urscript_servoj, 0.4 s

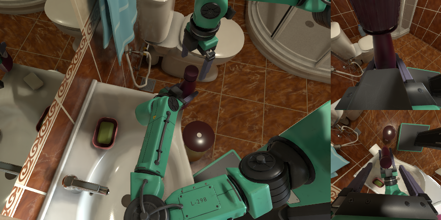R joints 129 -11 -123 53 -36 88 142, 419 121 280, 0 0 -100, -100 2 0, 80. L joints 49 80 -64 126 124 -36 -58, 424 104 115, 22 -83 -50, -97 -26 0, 47. Torso joints 734. Camera 125 449 876, 33 -27 -91, -54 -84 6
servoj([2.2544, -0.1899, -2.1389, 0.9180, -0.6316, 1.5337, 2.4788]) # right
rq_move(0) # right
servoj([0.8518, 1.3990, -1.1204, 2.1914, 2.1579, -0.6227, -1.0134]) # left
rq_move(107) # left
set_torso([0.734])

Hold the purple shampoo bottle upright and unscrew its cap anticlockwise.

servoj([2.2143, -0.1819, -2.1539, 0.9798, -0.6594, 1.4572, 2.5031]) # right
rq_move(51) # right
servoj([0.8526, 1.4013, -1.1194, 2.1929, 2.1587, -0.6228, -1.0124]) # left
rq_move(139) # left
